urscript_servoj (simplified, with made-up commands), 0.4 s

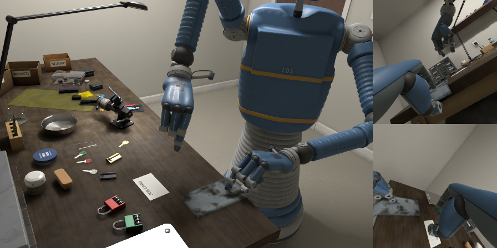R joints 138 12 -6 98 -48 17 24, 836 -378 154, 27 -3 -96, 94 21 26, 25, tips 26 39 198, 28 110 200, 11 70 120, -19 65 106. L joints 52 17 107 77 -45 11 -81, 838 -159 -2, 55 -53 -65, -47 45 -76, 34, tips 27 -32 198, 27 -114 200, 11 -70 119, -18 -64 106. Torso joints 254. Camera 1769 -156 763, -85 -18 -49, -23 97 6
right: servoj([2.4165, 0.2136, -0.1016, 1.7172, -0.8389, 0.2914, 0.4180])
right: rq_move(213)
right: set_thumb([0.026, 0.039, 0.198])
right: set_index([0.028, 0.110, 0.200])
right: set_middle([0.011, 0.070, 0.120])
right: set_ring([-0.019, 0.065, 0.106])
left: servoj([0.9118, 0.3048, 1.8686, 1.3365, -0.7782, 0.2004, -1.4090])
left: rq_move(198)
left: set_thumb([0.027, -0.032, 0.198])
left: set_index([0.027, -0.114, 0.200])
left: set_middle([0.011, -0.070, 0.119])
left: set_ring([-0.018, -0.064, 0.106])
set_torso([0.254])

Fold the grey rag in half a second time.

right: servoj([2.4164, 0.2125, -0.1008, 1.7164, -0.8383, 0.2905, 0.4184])
right: set_thumb([0.027, 0.039, 0.198])
right: set_index([0.027, 0.111, 0.200])
right: set_middle([0.011, 0.070, 0.119])
left: servoj([0.9328, 0.3246, 1.8417, 1.3640, -0.7490, 0.2184, -1.4085])
left: rq_move(205)
left: set_index([0.028, -0.105, 0.200])
left: set_middle([0.011, -0.070, 0.120])
